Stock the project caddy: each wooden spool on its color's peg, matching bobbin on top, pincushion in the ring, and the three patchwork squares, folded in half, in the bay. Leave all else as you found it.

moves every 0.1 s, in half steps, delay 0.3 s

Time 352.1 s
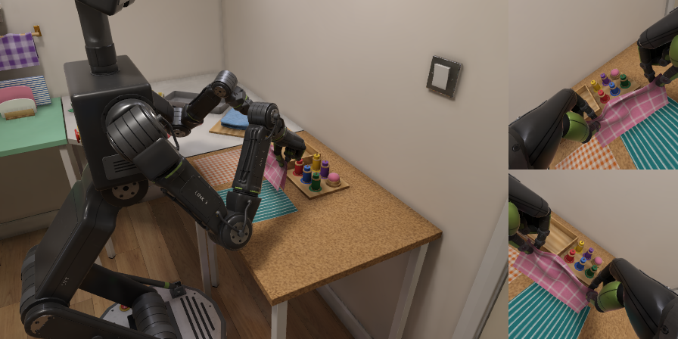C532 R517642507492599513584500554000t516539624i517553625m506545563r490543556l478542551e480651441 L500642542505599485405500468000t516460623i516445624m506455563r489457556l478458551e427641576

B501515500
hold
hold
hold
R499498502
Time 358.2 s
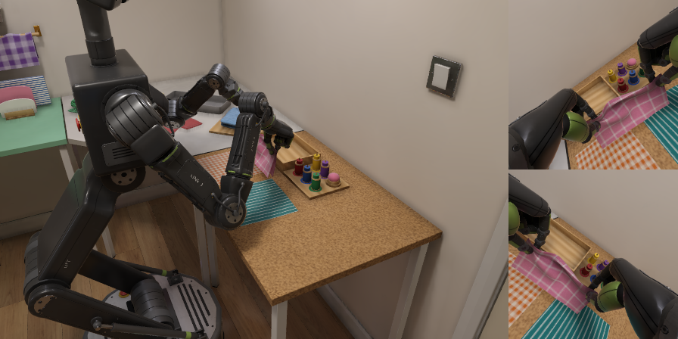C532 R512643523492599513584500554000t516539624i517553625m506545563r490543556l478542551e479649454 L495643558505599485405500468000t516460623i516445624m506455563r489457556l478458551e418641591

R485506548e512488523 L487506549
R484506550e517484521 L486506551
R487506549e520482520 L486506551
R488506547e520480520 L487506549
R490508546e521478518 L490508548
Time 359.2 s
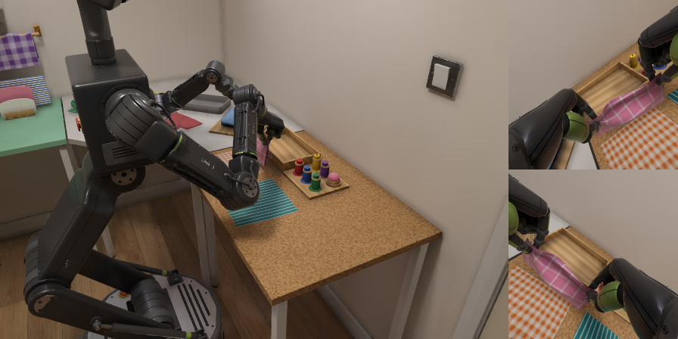C532 R508648549492599512584500554000t516539624i517553625m506545563r490543556l478542551e488639463 L491648583504599485405499468000t516460623i516445624m506455563r489457556l478458551e403639602

R539524522498500504500 L537526521498500504500
R537524521498500504500 L537524521498500504500
R538526519498500504500 L538526519498500505500
R538526517499500506500 L538526517498500505500
R538526517499500506500 L539526515498500504500
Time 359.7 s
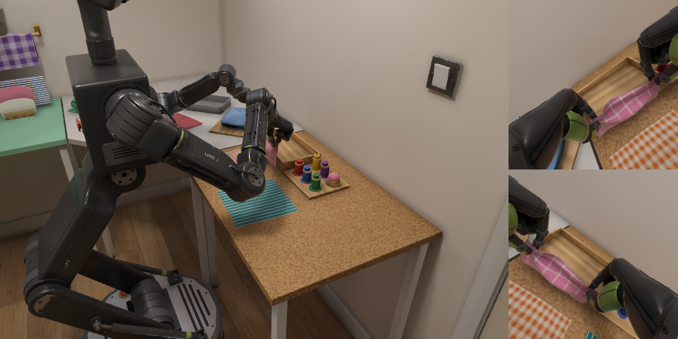C532 R517655556488599511584505554000t516539624i517553625m506545563r490543556l478542551e490635467 L500655591501599483405496468000t516460623i516445624m506455563r489457556l478458551e409638601

R536524514498500504500 L536524514498498504500
R532520512498500504500 L532522512500498504500
R527518512498500504500 L526518511500500504500
R524516511499500502500 L524516511
R518512508499500502500 L518514508499500502500
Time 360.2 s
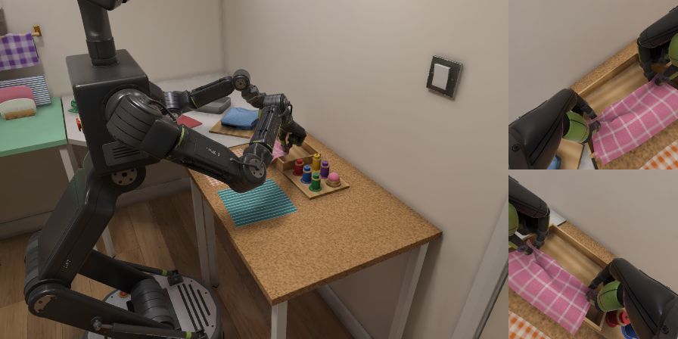C532 R527662561482598509583510554000t516539624i517553625m506545563r490543556l478542551e491632473 L510662596496598480406490468000t516460623i516445624m506455563r489457556l478458551e418636598

R515510505 L515510505499500502500
R512506503 L512506503
R508504501500500500500 L508504501500500500500
hold
hold
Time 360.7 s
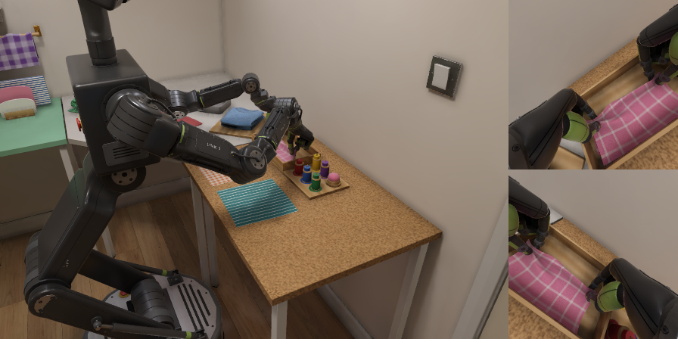C532 R533667564480598507583513554000t516539624i517553625m506545563r490543556l478542551e491629478 L516667599493598479406487468000t516460623i516445624m506455563r489457556l478458551e423634596

R499498497
hold
hold
hold
hold
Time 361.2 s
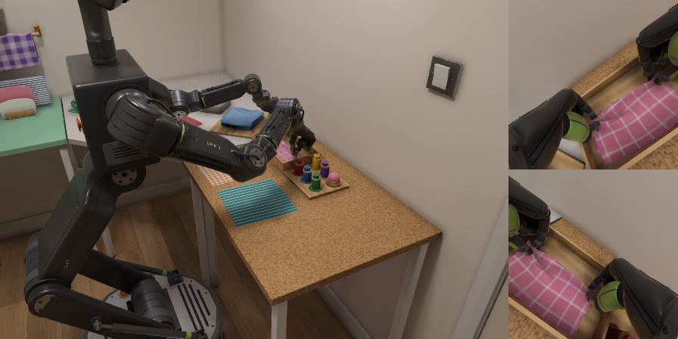C532 R534667564480598507583513554000t516539624i517553625m506545563r490543556l478542551e491629478 L517668599493598479406487468000t516460623i516445624m506455563r489457556l478458551e423634596

hold
L499496497
hold
hold
hold
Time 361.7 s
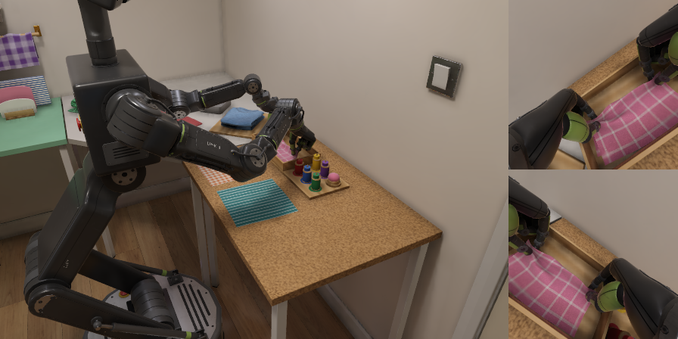C532 R534667564480598507583513554000t516539624i517553625m506545563r490543556l478542551e491629478 L517667599493598479406487468000t516460623i516445624m506455563r489457556l478458551e423634596

hold
hold
hold
L499498497
hold
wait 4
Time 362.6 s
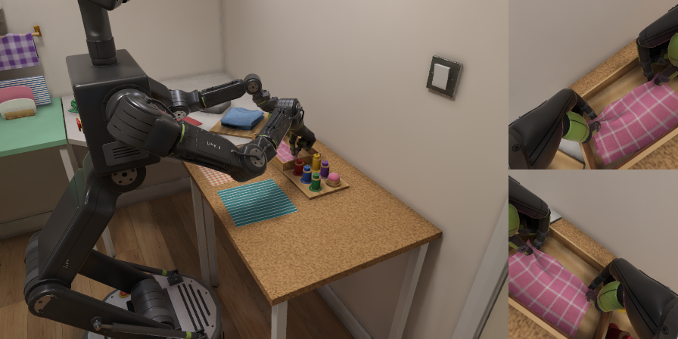C532 R534667564480598507583513554000t516539624i517553625m506545563r490543556l478542551e491629478 L517668599493598479406487468000t516460623i516445624m506455563r489457556l478458551e423634596

hold
hold
hold
hold
hold
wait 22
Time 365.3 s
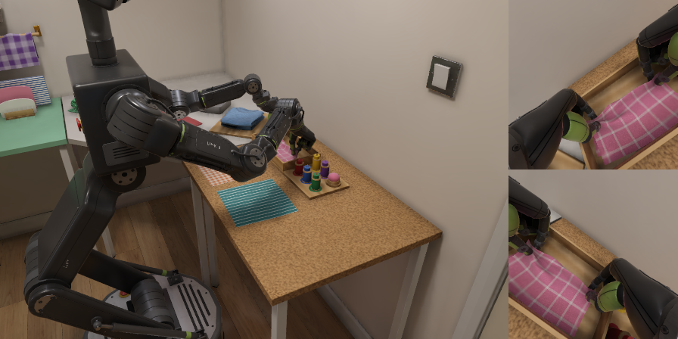C532 R534667564480598507583513554000t516539624i517553625m506545563r490543556l478542551e491629478 L517668599493598479406487468000t516460623i516445624m506455563r489457556l478458551e423634596

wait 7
R501498498 L503496499i504522490
R504498500t502516493i503484492m500500502r500499501l501499501 L506496501t501486494i502513494m500501502r500500502l501501501
R508496501t500494499i500507499m500500504r500497503l501498503 L508496501t500508500i500493500m500501505r500501504l501502505
R508494501t499477501i498524501m500497508r500498508l501497506 L506496501t499524502i498477502m500500507r501502508l501502507
R505492502500500500500t498473501i497528500m500500506r500499505l500499507 L504494500t499528502i498473502m500500505r500501505l500501504
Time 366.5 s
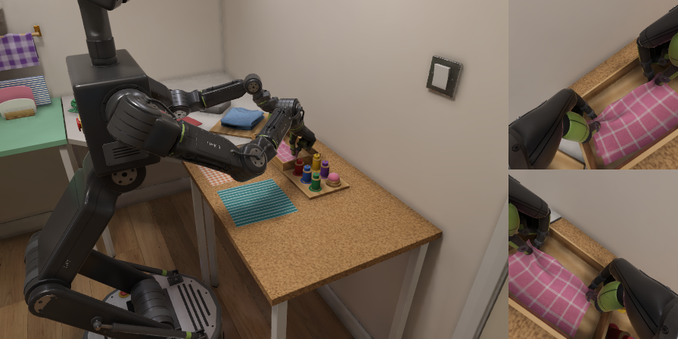C532 R535667565480598507583513554000t516539624i517553625m506545563r490543556l478541551e491629479 L518667600493598479406487468000t516460623i516445624m506455563r489457556l478458551e424633596

R502492501t499478501m500500503r500500504 L503492499
R501490498t500491500i499509500m500501505r500500502 L500490500t500509500i500493500m500501505r500500502l500500502
R499490497i500501500r500500502l501500501 L500490500
R499486497r500500502 L499486497r500500502
R499482497r500500502 L499482497r500500502
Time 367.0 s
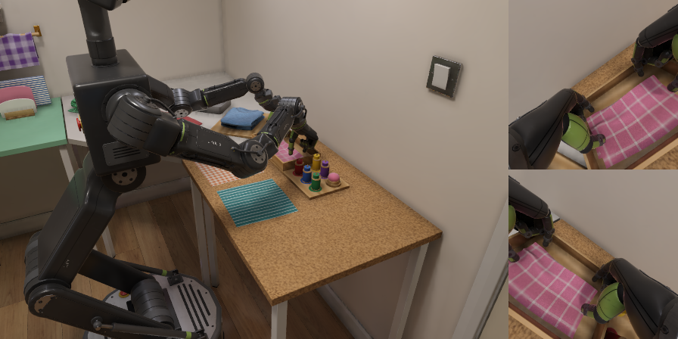C532 R536666565479598507583514554034t515513624i515581625m506544571r490540564l478539559e492627480 L519666600493598479406487468034t515487625i515419626m506456571r490459563l478460557e426632595

R497474497 L496474498l501501501
R495468496 L495466496r500501501
R492460494 L492460494
R488456492 L488456492
R484458491 L485458493
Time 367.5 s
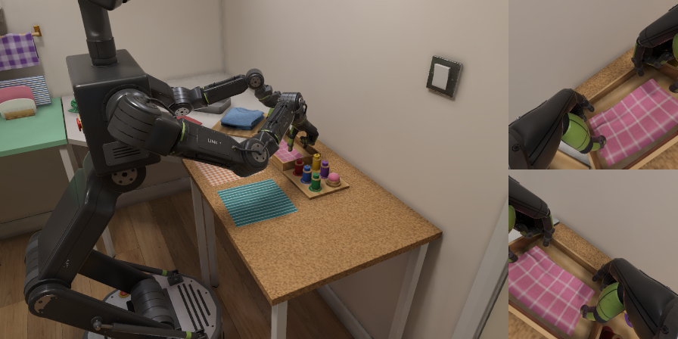C532 R536661565480598507583513554034t515513624i515580625m506544574r490540566l479539560e493626480 L519661600493598479406487468034t515487625i515420626m506457574r490459566l479461560e426631596

R484464491 L484462491
R486474492 L486472492
R490482493 L490482493499500502500
hold
L497496497
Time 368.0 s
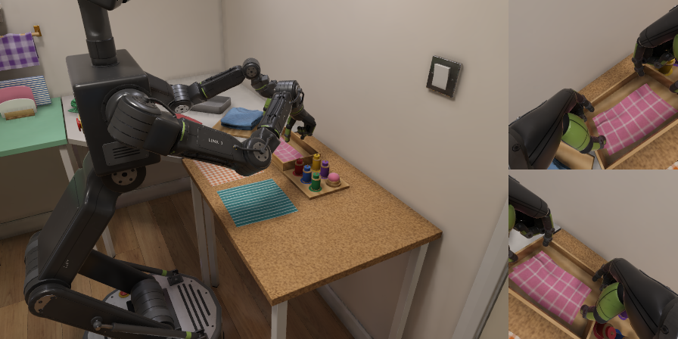C532 R532651563480598507583513554034t515513624i515580625m506544574r490540566l479539560e494624478 L515651598493598480406487468034t515487625i515420626m506457574r490460566l479461560e425629599

hold
R496496498
hold
R497498497t500506500i500494500 Lt500494500i500506500
R494498489500502500500t500503500i500497500 L493496490t500497500i500503500
R488498477t501512499i501488499m500500498r500500498l500500498e504506480 L487496479501498498500t501488498i501512498m500500498r500500498l500499498
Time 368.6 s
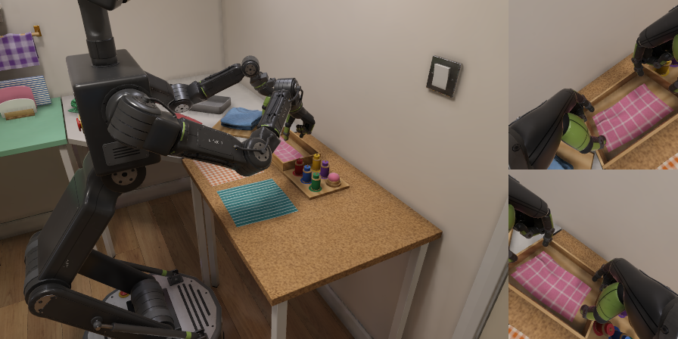C532 R532650563479598507583513554034t515513624i515580625m506544574r490540566l479539560e494624478 L515651598493598479406486468034t515487625i515420626m506457574r490460566l479461560e425629599

R481496465501502498500t500504500i500495500m500499500r501500500l500499500 L482494468503496497500t500496500i500506500m499500500r500499500l500499500
R476494456502504496500t500504500i500496500r500500501l500500501 L475494458503496497500t500496500i500505500r500500501
R470494445500504496500m500500501r500500501l500500501 L466494448503496497500t499498501m500500501r500500501l500500501
R464492438500504496500t500511498i501489498m500500498r500500499l500501499 L463494440503496497500t500493499i500508499m501500500
R459494429501504494500t500502500i500499500m500501500r499500500l501500500 L460494432504496495500t501482496i502518495m501500497r500500497l500500498
